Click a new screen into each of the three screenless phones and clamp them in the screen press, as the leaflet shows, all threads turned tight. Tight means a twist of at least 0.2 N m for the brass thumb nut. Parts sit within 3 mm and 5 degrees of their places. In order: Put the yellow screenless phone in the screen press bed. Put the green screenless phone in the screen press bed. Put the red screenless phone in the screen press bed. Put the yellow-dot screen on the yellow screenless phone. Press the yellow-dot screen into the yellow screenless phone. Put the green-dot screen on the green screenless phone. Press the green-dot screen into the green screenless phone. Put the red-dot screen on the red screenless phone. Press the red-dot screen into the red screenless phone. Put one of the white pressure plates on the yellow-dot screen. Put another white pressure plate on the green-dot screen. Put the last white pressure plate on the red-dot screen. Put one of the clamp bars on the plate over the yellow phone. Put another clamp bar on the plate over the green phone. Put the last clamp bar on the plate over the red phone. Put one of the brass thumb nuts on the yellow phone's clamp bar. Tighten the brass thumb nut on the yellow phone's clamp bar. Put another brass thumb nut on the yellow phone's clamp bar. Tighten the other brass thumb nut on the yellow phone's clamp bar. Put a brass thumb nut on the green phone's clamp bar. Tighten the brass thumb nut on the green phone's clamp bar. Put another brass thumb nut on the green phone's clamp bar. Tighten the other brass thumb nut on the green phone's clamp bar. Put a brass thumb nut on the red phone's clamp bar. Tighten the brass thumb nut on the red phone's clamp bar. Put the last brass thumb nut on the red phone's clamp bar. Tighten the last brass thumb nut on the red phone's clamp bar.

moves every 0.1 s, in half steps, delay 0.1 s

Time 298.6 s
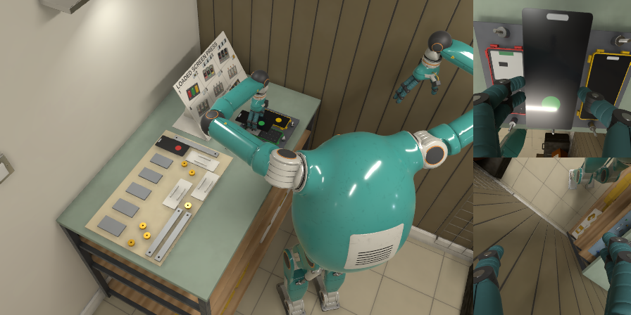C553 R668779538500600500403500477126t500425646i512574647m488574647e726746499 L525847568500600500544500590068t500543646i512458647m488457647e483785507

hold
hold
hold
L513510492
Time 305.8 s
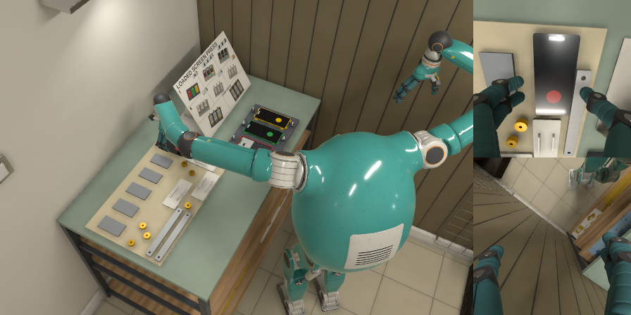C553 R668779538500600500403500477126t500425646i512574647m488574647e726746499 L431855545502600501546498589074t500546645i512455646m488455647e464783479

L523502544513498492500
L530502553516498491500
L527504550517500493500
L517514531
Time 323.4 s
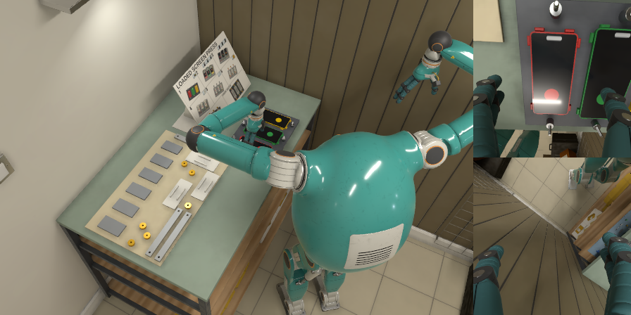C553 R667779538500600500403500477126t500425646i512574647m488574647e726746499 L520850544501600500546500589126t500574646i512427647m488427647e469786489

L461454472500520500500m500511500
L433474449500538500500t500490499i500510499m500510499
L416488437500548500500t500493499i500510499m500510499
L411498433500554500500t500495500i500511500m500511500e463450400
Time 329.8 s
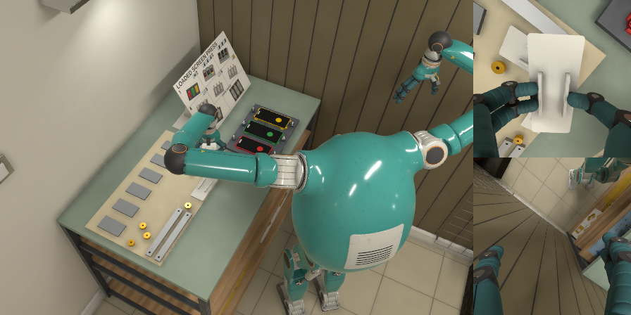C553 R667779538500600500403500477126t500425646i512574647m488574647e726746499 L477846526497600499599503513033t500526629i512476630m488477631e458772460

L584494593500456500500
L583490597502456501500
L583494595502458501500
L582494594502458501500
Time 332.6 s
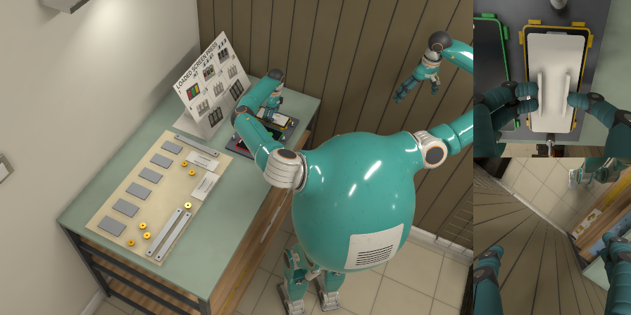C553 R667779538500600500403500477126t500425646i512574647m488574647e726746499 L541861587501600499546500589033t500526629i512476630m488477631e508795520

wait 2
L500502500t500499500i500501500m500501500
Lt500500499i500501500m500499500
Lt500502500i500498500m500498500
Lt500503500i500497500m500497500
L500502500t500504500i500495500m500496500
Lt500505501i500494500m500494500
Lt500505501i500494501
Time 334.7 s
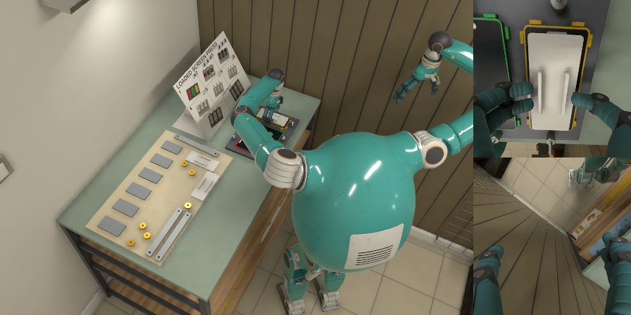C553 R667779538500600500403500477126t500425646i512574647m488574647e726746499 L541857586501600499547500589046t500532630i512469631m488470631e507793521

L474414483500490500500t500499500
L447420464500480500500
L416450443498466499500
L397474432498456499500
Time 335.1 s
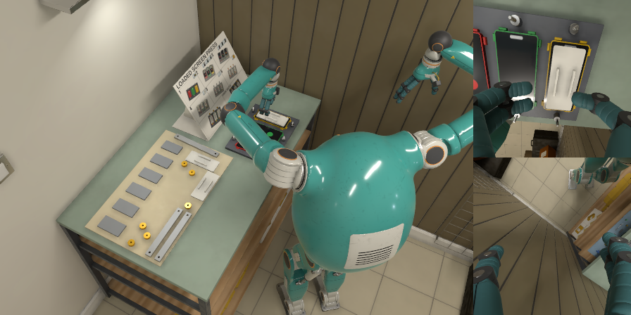C553 R668779538500600500403500477126t500425646i512574647m488574647e726746499 L530842579501600500532500595045t500532630i512470630m488470631e493786514

L393480429498452499500
L395480430498454499500
L394480427498454499500
L395480430498454499500
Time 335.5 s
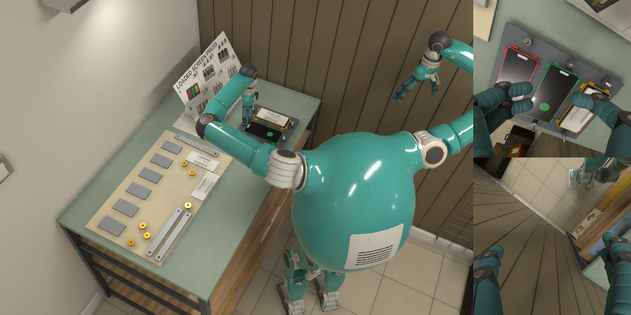C553 R668779538500600500403500477126t500425646i512574647m488574647e726746499 L507837563502600500497500600045t500532630i512470630m488470631e473784496

L395482430498454499500
L399484427496454499500
L401488421496452499500
L410496411497454501500
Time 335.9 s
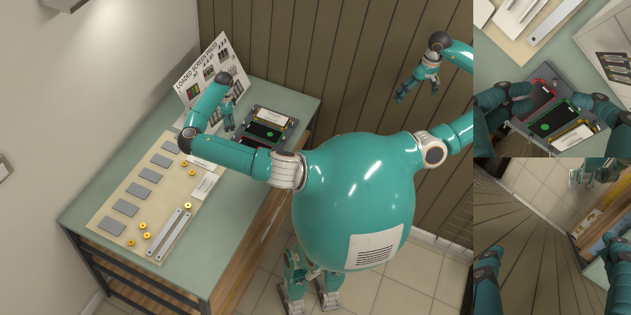C553 R667779538500600500403500477126t500425646i512574647m488574647e726746499 L485834546503600500462501592045t500532630i512470630m488470631e462778475

L423508399497454501500
L445522390498454499500
L466536384498456499500
L479546385498458499500
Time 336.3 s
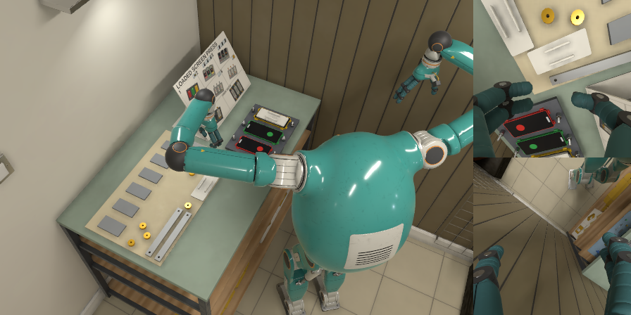C553 R667779538500600500403500477126t500425646i512574647m488574647e726746499 L472838523502600500433502574045t500532630i512470630m488470631e457767451

L488552390498458499500
L492552402498464499500
L493548417498472499500
L493542436498480499500
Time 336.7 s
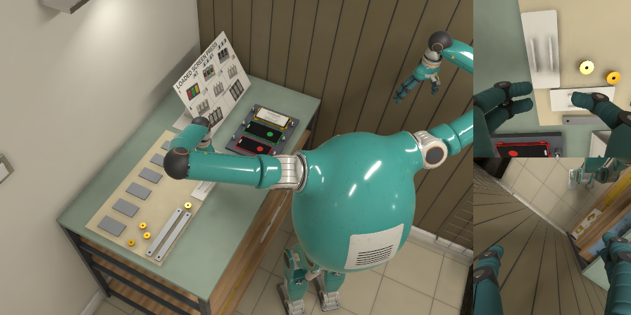C553 R668779538500600500403500477126t500425646i512574647m488574647e726746499 L470849501502600500415502553045t500532630i512470630m488470631e461753437

L496536452500486500500
L498524470500490500500
L498510487
L499502497
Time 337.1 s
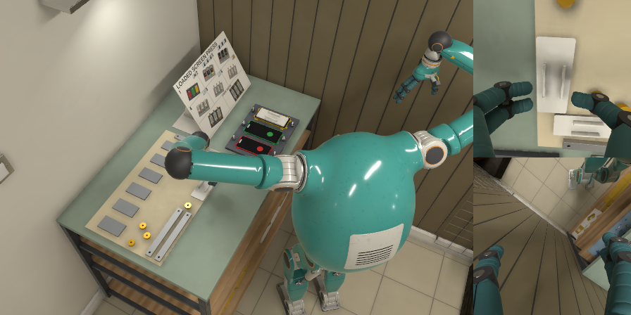C553 R668779538500600500403500477126t500425646i512574647m488574647e726746499 L469854494502600500411502546045t500532630i512470630m488470631e462750435

hold
hold
L501516504
L500530506501502503500
L501536504
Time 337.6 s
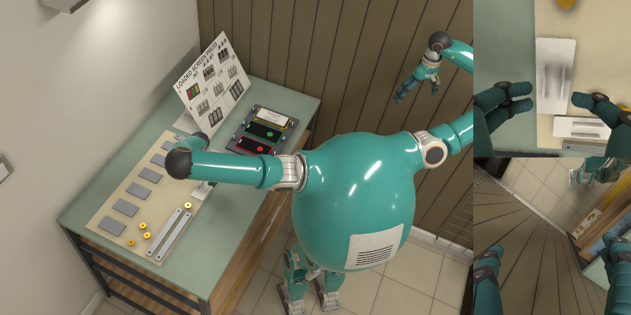C553 R668779538500600500403500477126t500425646i512574647m488574647e726746499 L469857494502600500412502547045t500532630i512470630m488470631e461753436

L501534503
L500528500
L500522500
L500514500
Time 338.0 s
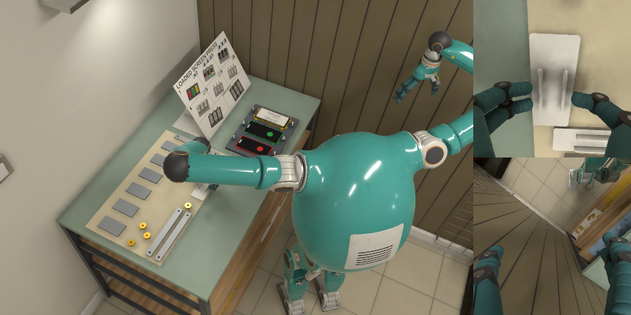C553 R667779538500600500403500477126t500425646i512574647m488574647e726746499 L469863495501600500412501547045t500532630i512470630m488470631e459758437

L500510500
hold
L500502500
hold
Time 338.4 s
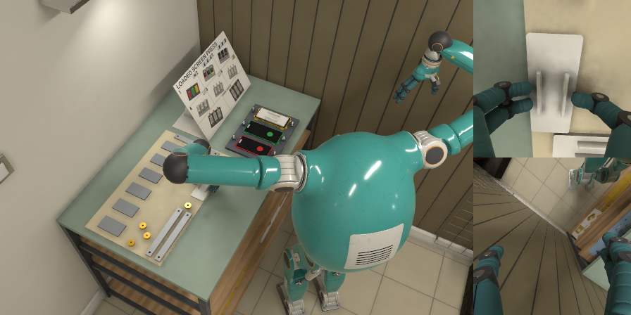C553 R668779538500600500403500477126t500425646i512574647m488574647e726746499 L469865495501600500412501547045t500532630i512470630m488470631e459760438

hold
Lt500494500i500505500m500505500
hold
Li500505500m500505500
Lt500497500i500505500m500505500
Li500505500m500505500
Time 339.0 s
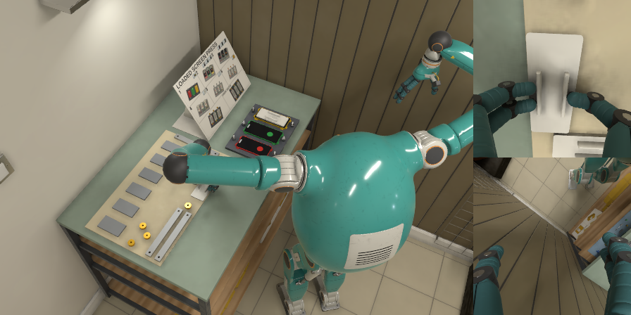C553 R668779538500600500403500477126t500425646i512574647m488574647e726746499 L469865495501600500412501547034t500526630i512475631m488475631e459760438

L499502502t500502499i500501500m500501500
Lt500500498i500501499m500501499
L499504502
Lt500497499i500502499m500502499
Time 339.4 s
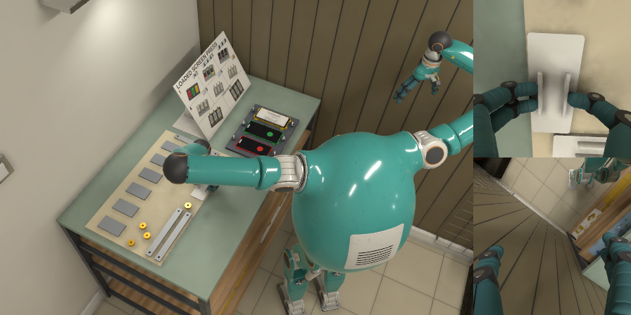C553 R668779538500600500403500477126t500425646i512574647m488574647e726746499 L469866495501600500412501547034t500527629i512476630m488476630e459760438

Li500502500
L500502500t500498500m500502500
L500504500
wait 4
L500478500
L502452501
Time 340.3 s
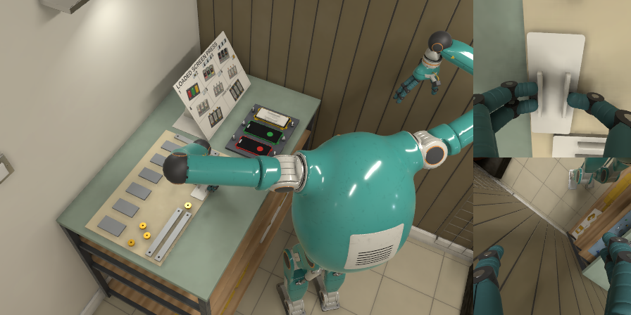C553 R667779538500600500403500477126t500425646i512574647m488574647e726746500 L469864495501600500412501547033t500526629i512476630m488476631e459759438

L507426509500504500500
L516416520500510500500t500497500i500503499m500503499
L534438548500528500500
L550470570500544500500
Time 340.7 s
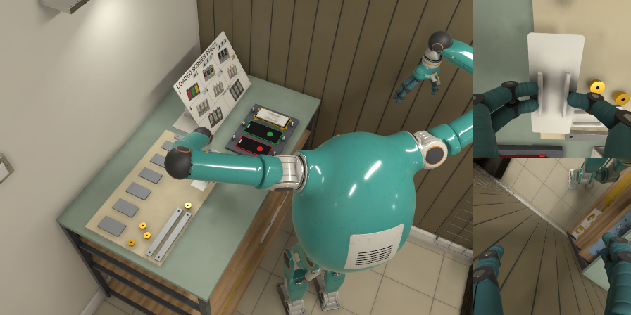C553 R668779538500600500403500477126t500425646i512574647m488574647e726746499 L473849500501600501417500556033t500526630i512477630m488477631e461753437

L556488581500552500500
L558490584500554500500
L558490582499552502500
L560490582501552503500
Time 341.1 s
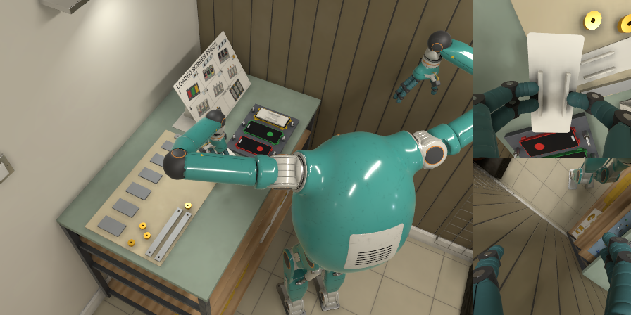C553 R667779538500600500403500477126t500425646i512574647m488574647e726746499 L486846518501600499445501584032t500526630i512477630m488477631e457772452

L560492582502552501500e513558591
L560492582500552500500
L558492582500554500500
L561494581500554500500
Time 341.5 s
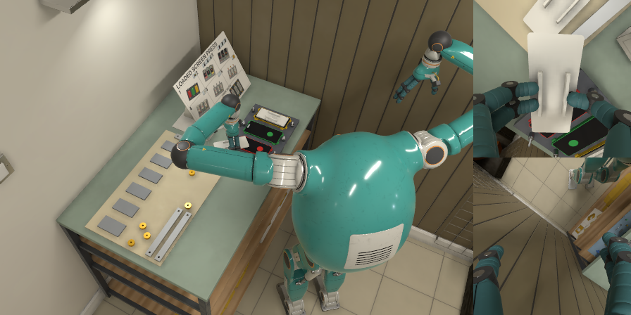C553 R667779538500600500403500477126t500425646i512574647m488574647e726746499 L499845536500600499483501598032t500526630i512477630m488477631e461784472

L560494582501552503500
L560496582501552503500
L559504580502548501500
L555510574500542500500
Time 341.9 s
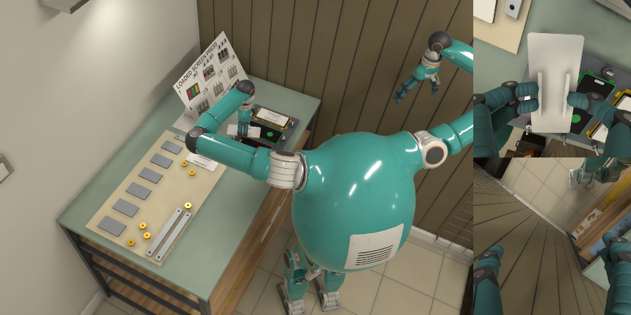C553 R668779538500600500403500477126t500425646i512574647m488574647e726746499 L512844554499600499521501598032t500526630i512477630m488477631e472789492

L549516566500536500500
L543522558502530501500
L533524545502522501500
L523520531502516501500
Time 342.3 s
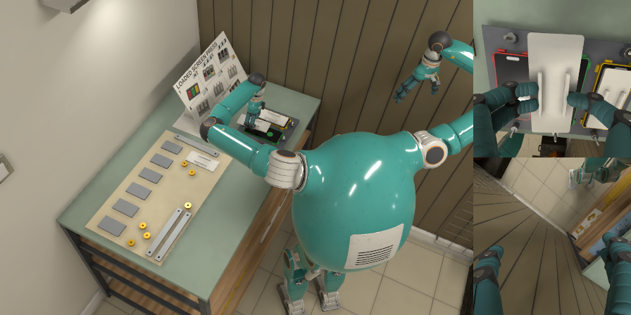C553 R668779538500600500403500477126t500425646i512574647m488574647e726746499 L521849567499600499543502590032t500526630i512477630m488477631e483791504

L512512515
hold
hold
hold
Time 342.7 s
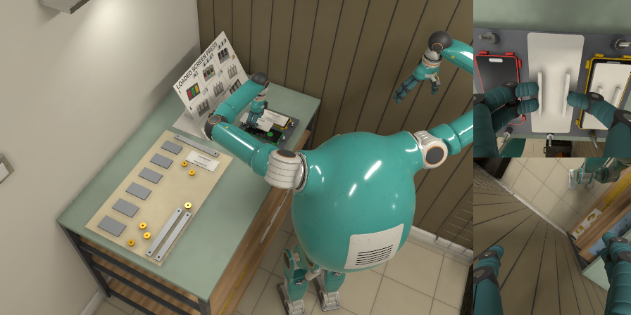C553 R667779538500600500403500477126t500425646i512574647m488574647e726746499 L523850569498600500546501589032t500526630i512477630m488477631e484792506

L515508493501500496500
L529514485504500495500
L534518480503500497500
L534518482503500497500
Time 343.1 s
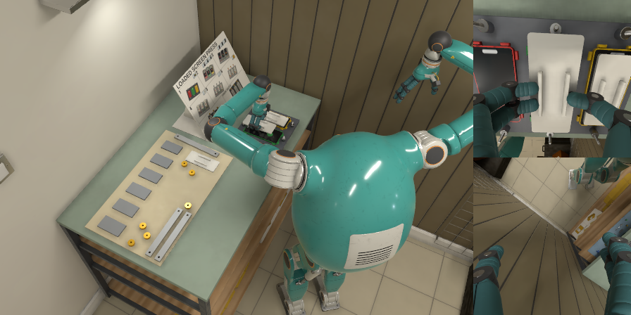C553 R667779538500600500403500477126t500425646i512574647m488574647e726746499 L528853567500600502546498589032t500526630i512477630m488477631e484794505

L523526489
L508530496
L500528500
L499522502
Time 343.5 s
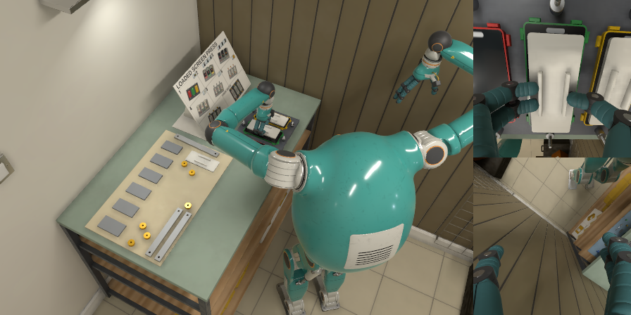C553 R667779538500600500403500477126t500425646i512574647m488574647e726746499 L531859565501600502546497589032t500526630i512477630m488477631e485798504

L500516500
L500510500
hold
hold
